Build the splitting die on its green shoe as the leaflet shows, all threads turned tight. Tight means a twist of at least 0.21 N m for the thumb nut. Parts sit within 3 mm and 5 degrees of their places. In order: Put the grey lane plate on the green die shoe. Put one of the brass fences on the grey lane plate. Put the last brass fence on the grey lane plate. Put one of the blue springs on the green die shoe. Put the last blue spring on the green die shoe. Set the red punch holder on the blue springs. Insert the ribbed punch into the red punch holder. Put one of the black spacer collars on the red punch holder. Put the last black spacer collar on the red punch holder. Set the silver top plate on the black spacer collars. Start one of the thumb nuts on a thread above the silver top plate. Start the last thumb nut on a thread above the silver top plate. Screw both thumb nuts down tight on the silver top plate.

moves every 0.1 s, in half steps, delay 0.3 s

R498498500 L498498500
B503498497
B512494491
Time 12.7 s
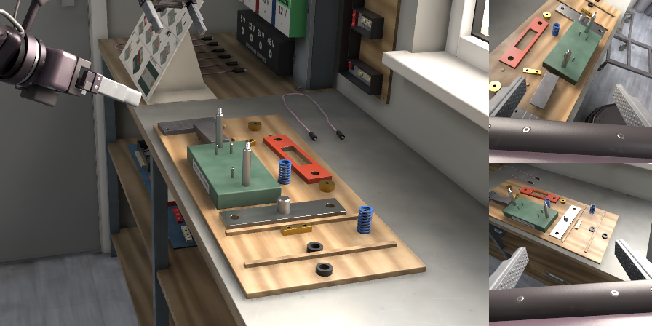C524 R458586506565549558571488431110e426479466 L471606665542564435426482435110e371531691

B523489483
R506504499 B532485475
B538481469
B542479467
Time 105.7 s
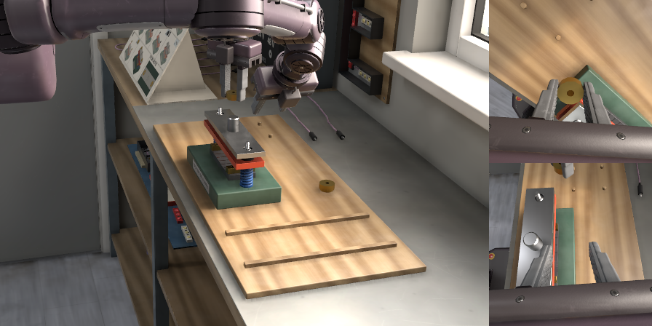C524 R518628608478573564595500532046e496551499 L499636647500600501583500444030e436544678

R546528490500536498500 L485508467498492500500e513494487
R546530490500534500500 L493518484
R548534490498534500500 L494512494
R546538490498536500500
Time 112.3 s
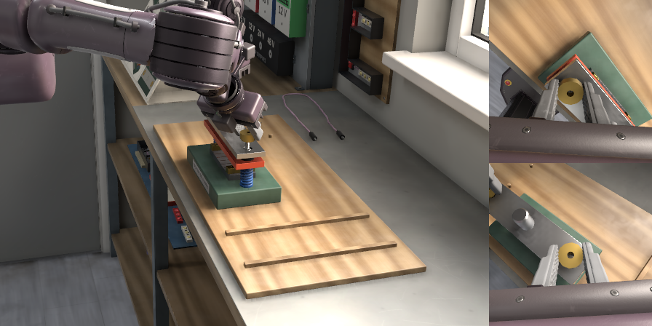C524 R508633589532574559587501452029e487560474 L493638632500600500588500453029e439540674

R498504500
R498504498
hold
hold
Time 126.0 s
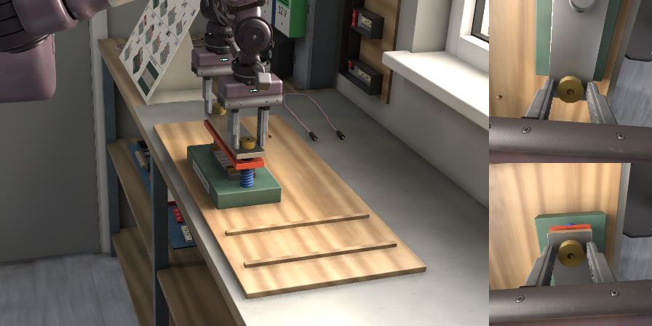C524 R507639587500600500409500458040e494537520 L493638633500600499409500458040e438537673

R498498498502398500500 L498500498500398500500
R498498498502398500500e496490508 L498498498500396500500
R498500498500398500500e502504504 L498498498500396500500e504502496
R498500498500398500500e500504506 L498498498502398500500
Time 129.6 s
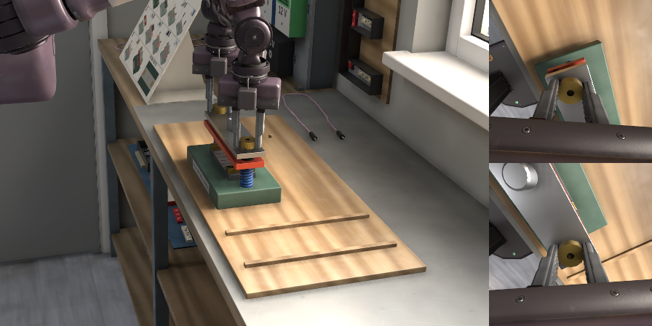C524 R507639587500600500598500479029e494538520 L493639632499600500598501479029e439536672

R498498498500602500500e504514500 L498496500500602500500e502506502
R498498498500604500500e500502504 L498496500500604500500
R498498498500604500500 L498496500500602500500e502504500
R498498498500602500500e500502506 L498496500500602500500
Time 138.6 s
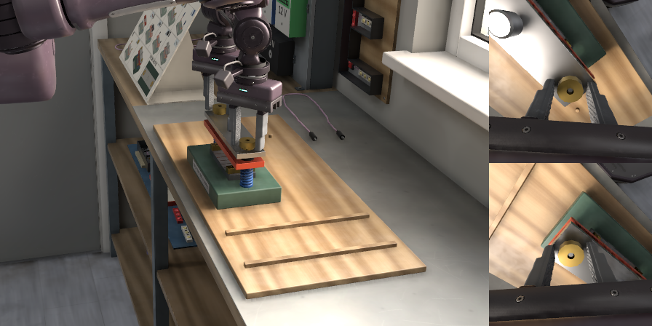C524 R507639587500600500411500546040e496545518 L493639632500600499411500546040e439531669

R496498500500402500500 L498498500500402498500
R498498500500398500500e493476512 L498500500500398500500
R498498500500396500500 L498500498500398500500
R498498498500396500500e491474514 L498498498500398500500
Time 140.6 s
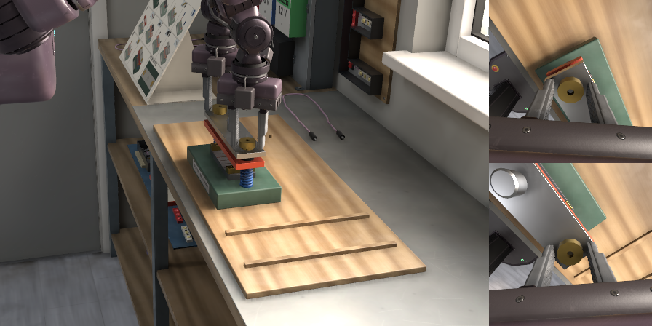C524 R507638587500600500599500485040e490529524 L493638632500600501599500485040e439543675

R498498498500398500500e500502504 L498498500500398500500e504498496
R498498498500404500500 L498496500500404500500
R498500498500442500500 L496498498500440500500
R498498498500480500500 L498500498
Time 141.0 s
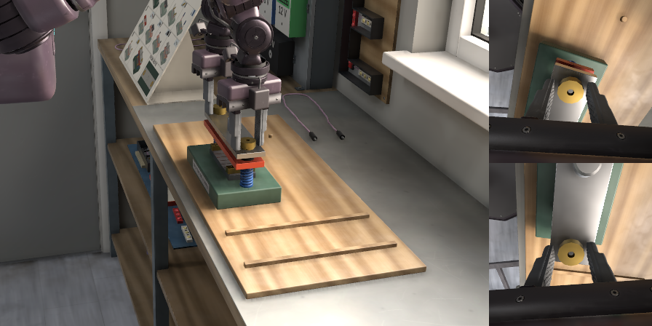C524 R507639587500600500581500559040e490528525 L493639632499600500581501559040e439543675

hold
R498498498500500500460 L498498498500500500460
hold
hold
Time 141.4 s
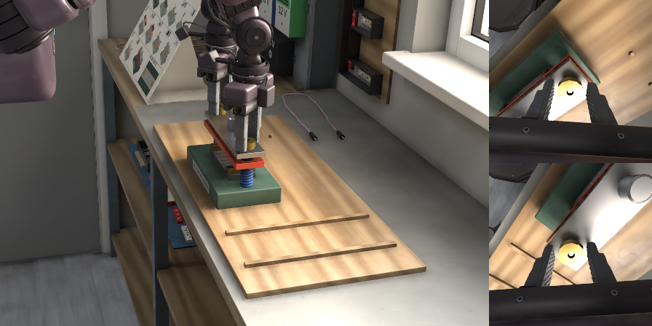C524 R507639587500600500546500589040e490527525 L493638633499600500546501589040e438544675

hold
hold
hold
R498498496500508500500 L498498500502508500500
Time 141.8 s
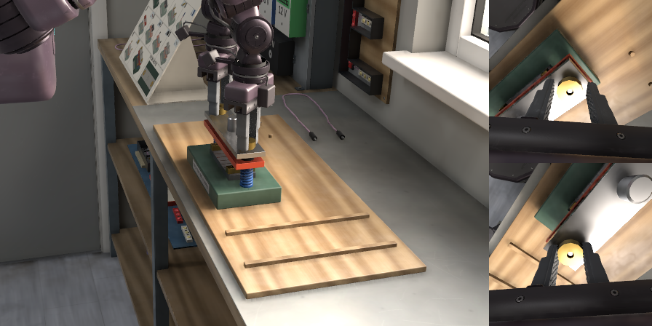C524 R507639587500600500546500589029e490527525 L493638633499600500546501589040e438544675

R498498496500544500500 L498498500502544500500e506488490
R498498496500582500500 L498498500500582500500
R498498496500600500500 L498498500500598500500
R498498496500604500500 L498498500500602500500e507478486
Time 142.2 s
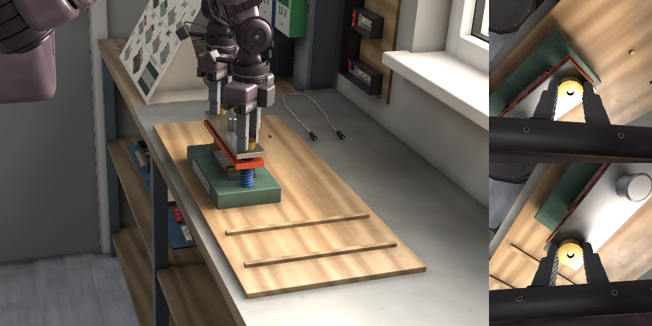C524 R507639587500600500548500588029e490527525 L493638632499600500549501587029e439544675

R498498496500604500500 L498498498500604498500
R498498496500602500500 L498498498500604498500
R498498496500602500500 L498498498500604500500e505478486
R498498496500604500500 L498498498500604500500
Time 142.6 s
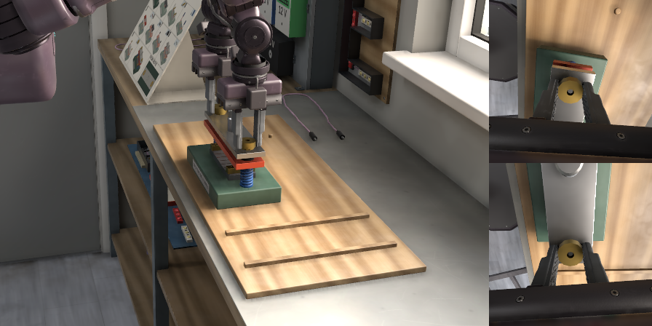C524 R507639587500600500596500527029e493533522 L493639632499600500596501528029e439540673

R498498496500604500500 L498498498500604498500
R498498496500602500500 L498498500500602498500e502496496
R498498496500602500500 L498498500500602500500e502502500
R498498496500604500500e502506502 L498498500500602500500e502508502
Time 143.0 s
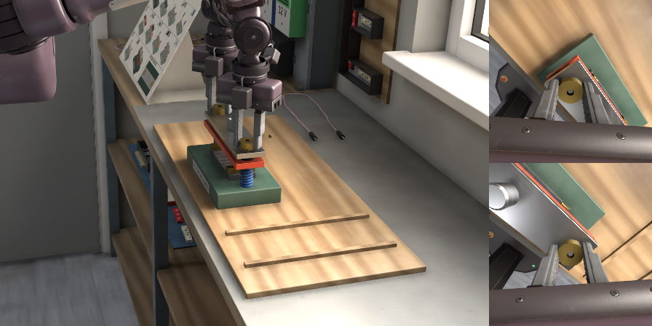C524 R507639587500600500592500460029e495539519 L493639632500600500592501460029e439535671

R498498496500604500500 L496498500500602500500
R498498496500602500500e500498504 L496498500500602500500e502504500
R498498496500602500500e500498502 L496498500500604500500
R498498496500602500500e498494504 L496498500500604500500e502502500
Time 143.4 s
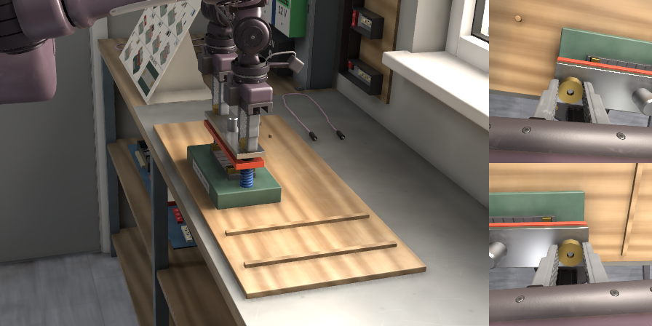C524 R507639587500600500527500404029e496543518 L493639632500600500527500404029e439534671

R498498496500602500500 L496496500500602500500e500506502
R498498496500604500500e500502502 L496496500500602500500e502508502
R498498496500604500500e500500504 L498496500500602500500
R498498496500602500500e500498504 L498496500500602500500e504498496
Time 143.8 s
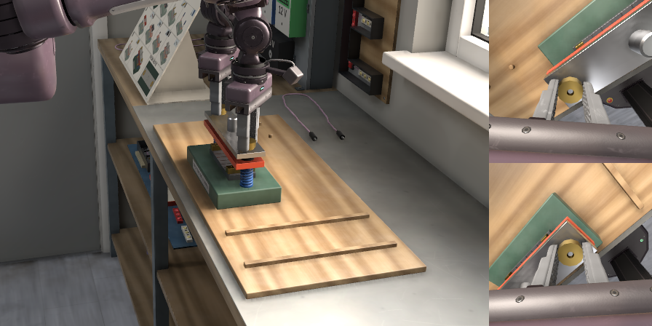C524 R507639587500600500451500413029e496543518 L493639632500600500451500413029e439534671

R498498496500602500500e500500504 L498496500500602500500e502508502
R498498496500602500500e500504504 L498496500500602500500
R498498496500604500500e500502502 L498496502500602500500
R498498496500596500511 L498496502500596500511
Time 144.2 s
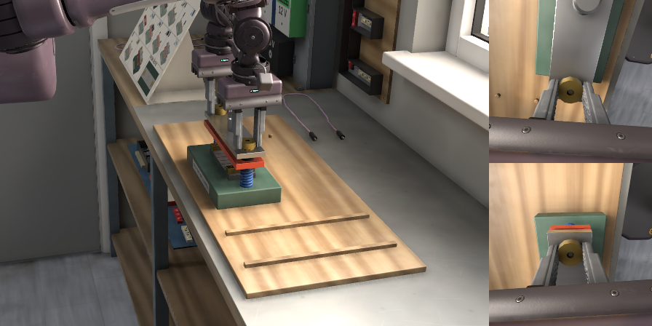C524 R507639587500600500404500473029e496543518 L493639632500600500404500473029e439534671

R498498496500558500500 L498496502500560500500
R498496496500520500500
R498496496500504500500
hold
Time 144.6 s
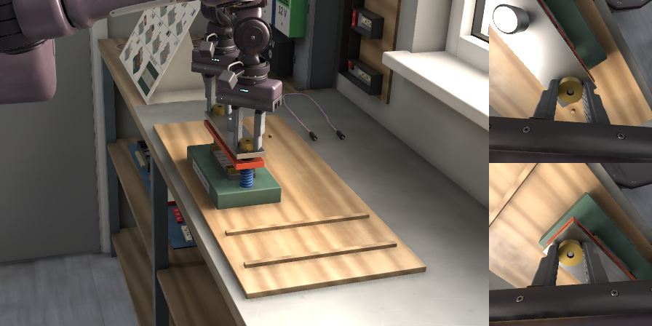C524 R507639587500600500410500543029e496544518 L493639632500600499410500543029e439532670

hold
hold
hold
hold
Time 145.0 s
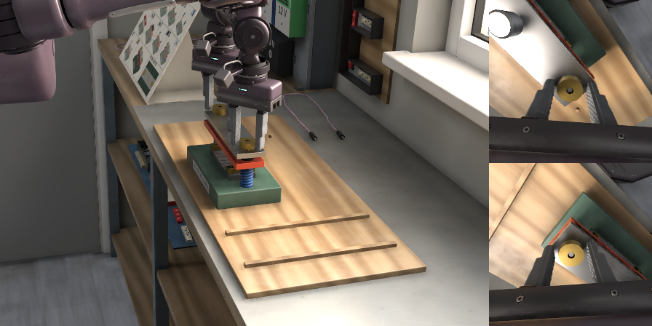C524 R507638587500600500412500547040e496545517 L493638633500600499411500546040e439531669

R496500498500456500500e498490508 L498498498500456500500
R496500498500412500500 L498498498500414500500
R498498500500398500500e493474514 L498500498500400500500
R498498500500398500500 L498500498500398500500
R498498500500398500500 L498498500502396500500
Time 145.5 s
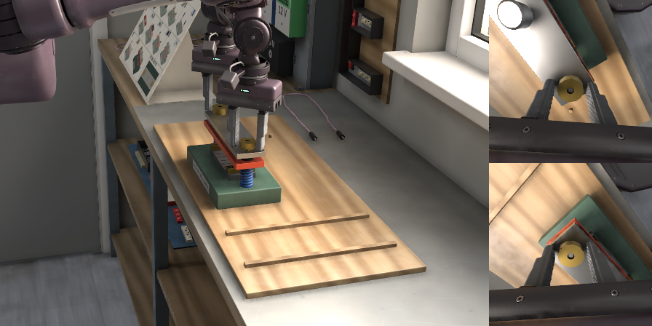C524 R507639586500600500403500525040e496544518 L493638632500600499403500525040e439532670

R498498498500398500500e489472516 L498498498500396500500
R498498498500396500500 L498498498500398500500
R498498498500396500500 L498498500500398500500
R498498498502398500500 L498498498502398500500e504516502
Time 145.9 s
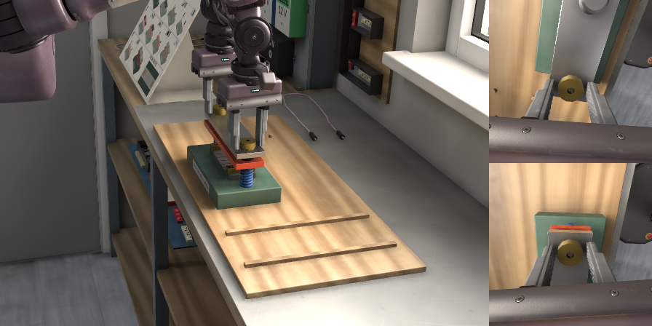C524 R507639587500600500414499450040e495538520 L493638632500600500414500449040e439537673

R498498498502398500500 L498500498502398500500
R498498498500398498500 L498498498500398500500
R498498498500398498500e493488512 L498498498500398500500e504500498
R498498498500398500500e500500504 L498498498500398500500
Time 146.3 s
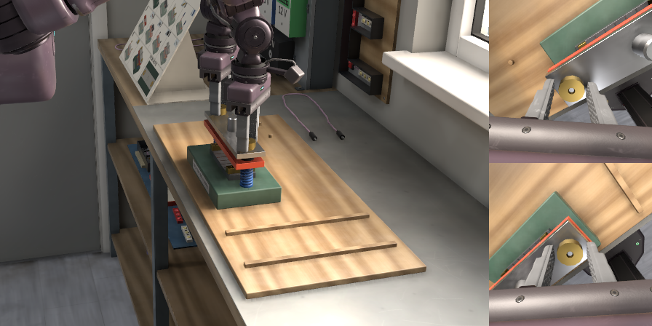C524 R507639587500600500475500403040e492532523 L493638633500600500475500403040e438542675

R500498498500398500500 L498498498500398498500e504502496
R500500498500398500500e502504504 L498500498502396500500e504496494
R498498498500398500500e504508500 L498498498500396500500
R498500496500398500500e502506500 L498498498500398500500e504496494
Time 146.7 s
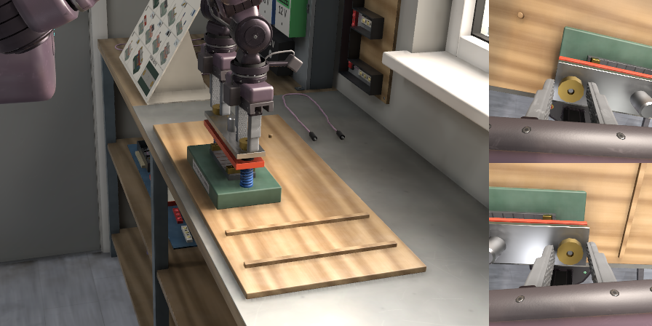C524 R507639587500600500551500414040e491529524 L493638632500600500550500414040e439543675

R498498500500398500500e502504502 L498498500500398500500
R498498500500398500500e500500504 L498498498500398500500e506504496
R498498498500398500500e502502502 L496500498500398500500e504498492
R498498498500396500500e500502502 L498498498500398500500
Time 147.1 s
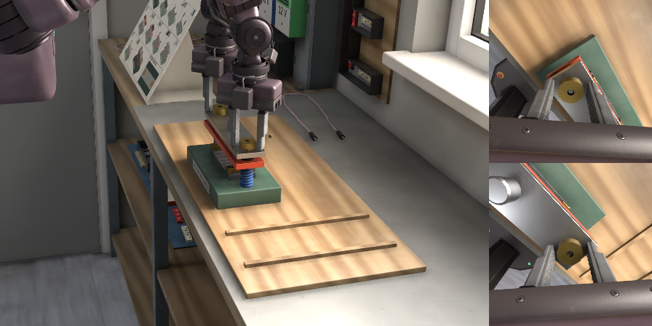C524 R507639587500600500597500475040e490529524 L493638633500600500597500475040e439543675

R498498498500396500500e500502502 L498498498500398500500e504502496
R498500498500398500500e502504502 L498500498500396500500e504500496
R498500498500406500500e502504504 L498498498500404500500
R498498498500440500500 L498498498500440500500
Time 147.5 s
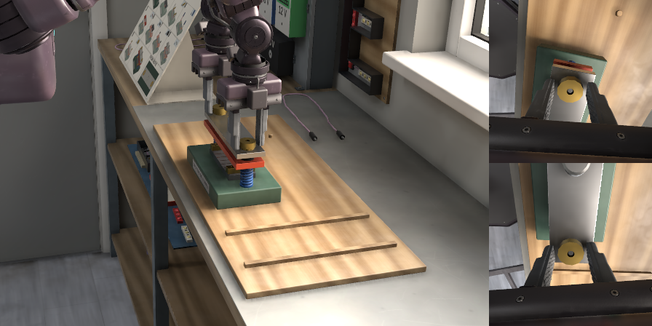C524 R507639587500600500586500551040e490528524 L493638632500600500587500550040e439543675

hold
L498498500500498500500
R498500498500500500460 L498498500500500500460
L498498498
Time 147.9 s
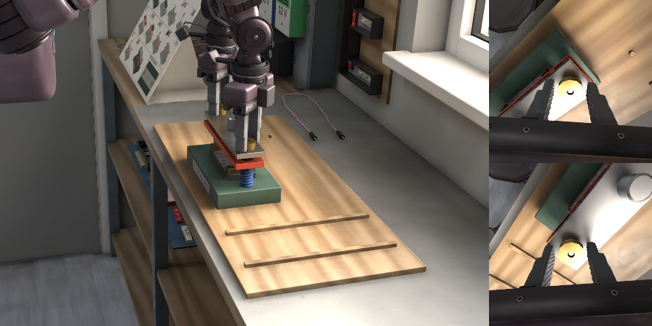C524 R507639587500600500546500589040e490528524 L493639632500600500546500589040e439544675

hold
hold
hold
hold
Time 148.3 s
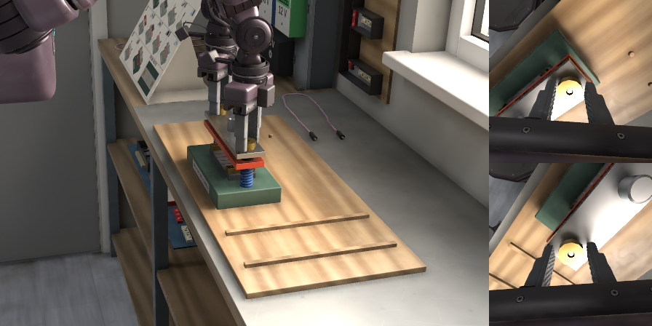C524 R507639587500600500546500589040e490528525 L493639632499600500546501589030e438544675

hold
hold
R498498496500508500500 L498498500500508500500
R498498496500546500500 L498498500500546500500
R498498496500588500500 L498498500500586500500e507482488
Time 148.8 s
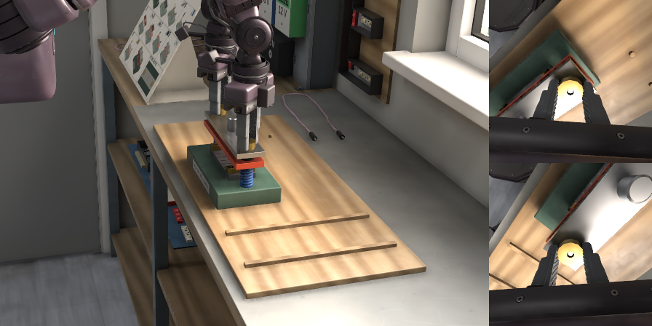C524 R507639587500600500546500589029e490528525 L493639632499600500546501589029e439544675

R498498496500606500500 L498498500500604500500
R498498496500608500500 L498498500500610500500
R498498496500608500500 L498498500500610500500e507476484
R498498496500608500500 L498498500500608500500
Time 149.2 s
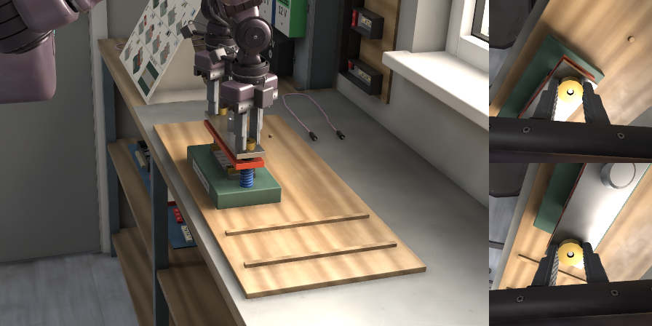C524 R507639587500600500573500568029e492531523 L493639632499600500573501569029e439542675

R498498496500610500500 L498498498500610500500
R498498496500610500500 L498498498500610500500
R498498496500608500500e506524494 L498498500500608498500e502492494
R498498496500608500500 L498498500500608498500
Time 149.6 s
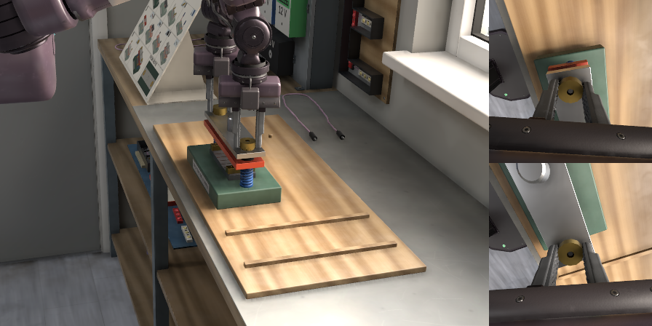C524 R507639587500600500600500503029e494537520 L493639632499600500600501503029e439537672

R498498496500608500500e502510500 L498498500500608500500e502500498
R498498496500608500500e500502502 L498498500500608500500
R498498496500608500500e500498502 L496496500500608500500e502504500
R498498496500608500500 L496496500500608498500
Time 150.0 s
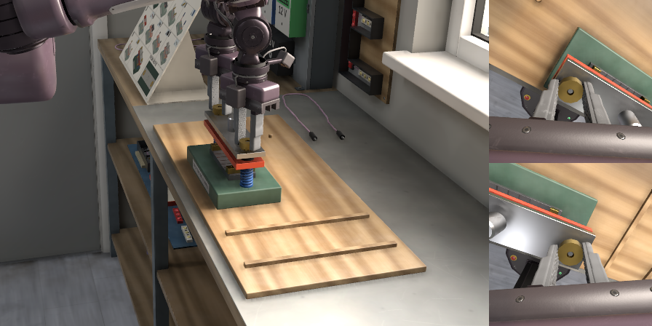C524 R507639587500600500562500422029e496543518 L493639632500600500562500422029e439534671

R498498496500608500500e500500502 L496496500500608500500e502506502
R498498496500608500500 L496496500500608500500
R498498496500608500500e500502502 L496496500500606500500e504500496
R498498496500602500500e500496504 L498496500500600500500e502508500
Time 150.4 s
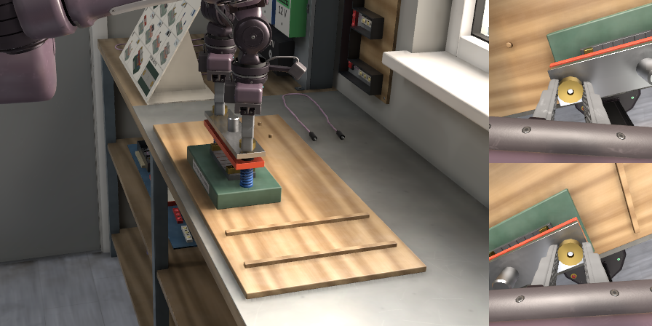C524 R507639587500600500485500401029e496544518 L493639632501600500484500401029e439534671

R498498496500564500500 L498496500500564500500
hold
hold
L498496500502504500500
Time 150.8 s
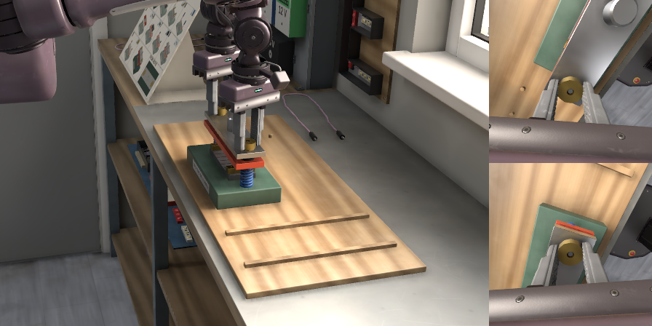C524 R507639587500600500424500435029e496543518 L493639632501600499424500434029e439535672

hold
R498498496500508500500
R498498496500528500500
R496498498498544500500e498492508
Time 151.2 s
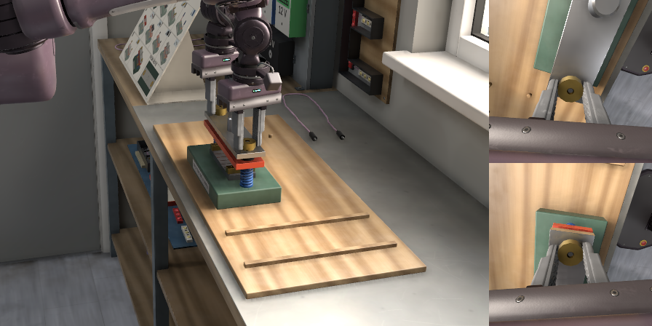C524 R507639587500600500414500449030e496543518 L493639632500600499414500449030e439535672

R496498498498534500500
R496498498500514500500
hold
hold
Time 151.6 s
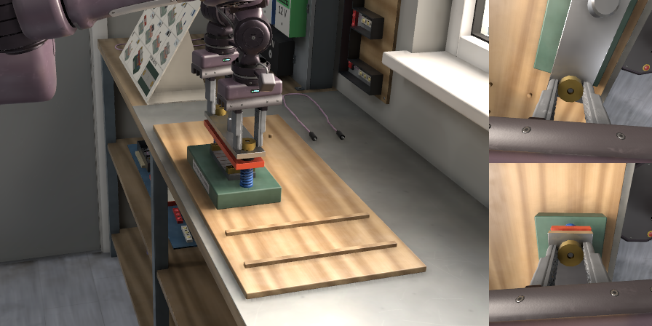C524 R507639587500600500406500465032e496543518 L493639632500600500414500449030e439534671

R496498498500524500500
R496498498500546500500
R498498498500534500500
R498498498500512500500e500498506
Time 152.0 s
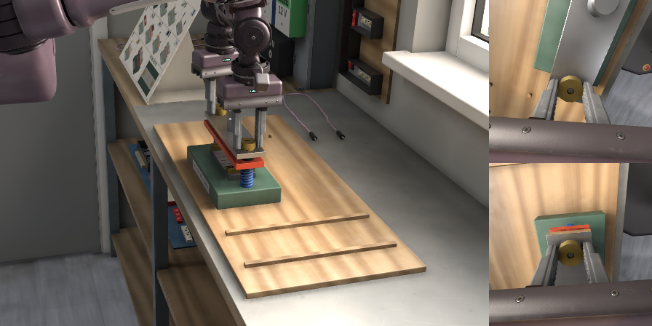C524 R507639587500600500405500470031e496543518 L493639632500600500414500450030e439534671

hold
hold
hold
hold
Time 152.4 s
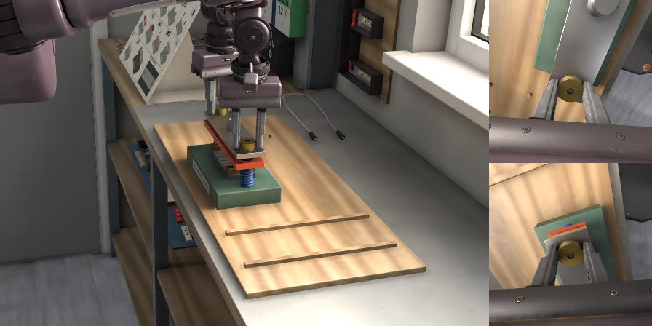C524 R507639586500600500400500492031e496544518 L493639632500600500414500450030e439534671

R498498500
R498498502
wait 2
R498498502500524500500
R498498502500544500500e498494506
R498498500500532500500
R498498498500512500500
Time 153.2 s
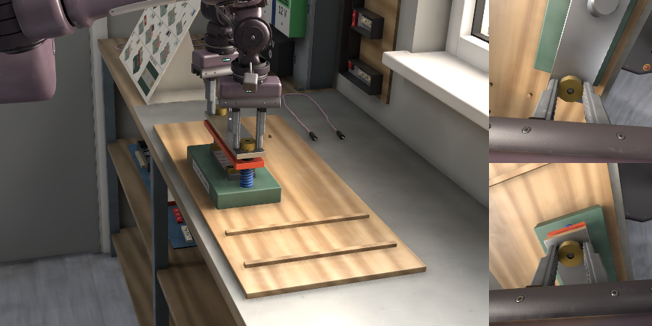C524 R507639587500600500400500494031e496544518 L493639632500600500414500450030e439534671

hold
hold
R498498498500524500500
R498498498500544500500e502508500
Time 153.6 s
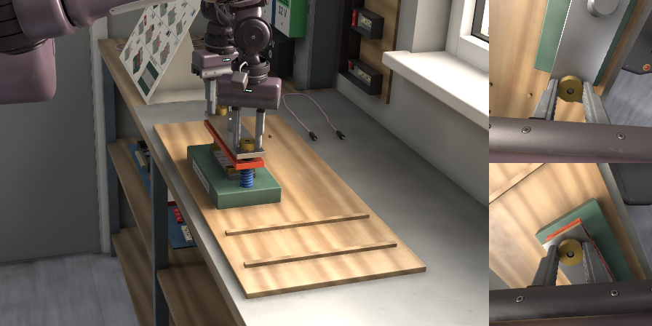C524 R507639587500600500401500514029e496543519 L493639632500600500414500450030e439534671

R498498498500534500500
R498498498500514500500
hold
hold
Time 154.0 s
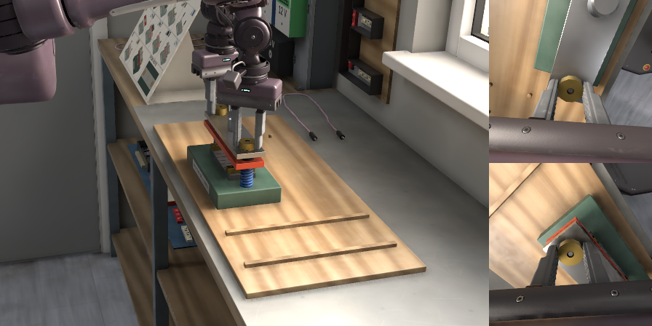C524 R507639587500600500404500529031e496544518 L493639632500600500414500450030e439534671

R498498498500502500510 L498496500500502498510
hold
hold
L498498498
hold
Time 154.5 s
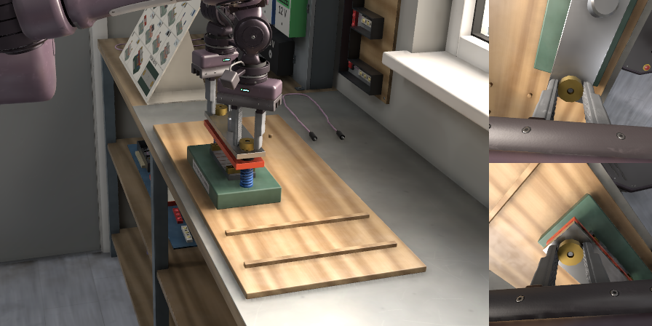C524 R507639587500600500406500534031e496544518 L493639632500600499414500450030e439534672

hold
R498498498500478500500 L498498498500476500500
R498498500502436500500 L498498498500434500500
R498498500502406500500e494476510 L498498500500406500500
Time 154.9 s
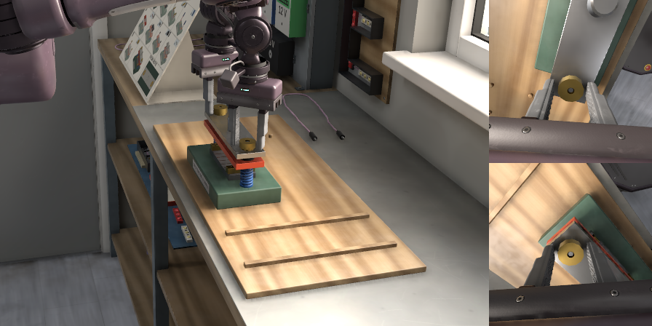C524 R507639587500600500406500535041e496544518 L493638632501600500413500450040e439534672

R498498498500398500500 L498498500500398500500
R498498498500398498500 L498500498500398500500
R498498498500398498500 L498500498500398500500
R496498498500398500500e489474518 L498498498500398500500
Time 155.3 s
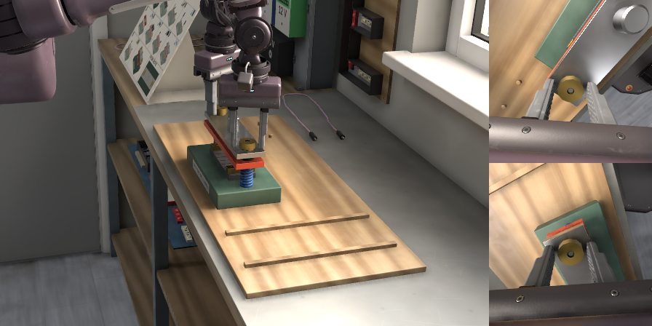C524 R507639587499600500400499503041e495541519 L493638632501600500434500425040e438537673

R498498500500398500500 L498498498500398500500e504516502
R498498498500396500500 L498498500500398500500e504506498
R498500498500398500500 L496498500500398500500e506496492
R498500498500398500500 L498498498500398500500
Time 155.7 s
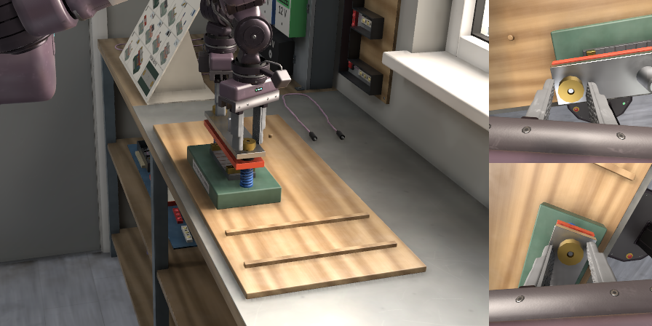C524 R507639587500600500434500425041e493535521 L493638632500600500516500401040e438542675

R498498498500398500500e496492508 L498498498500398500500e506500494
R498498496500398500500e500502502 L498500498500396500500
R498498498502398500500e500502502 L498498498500396500500e506500494
R500498498502398500500e502504500 L496500498500398500500e506494492
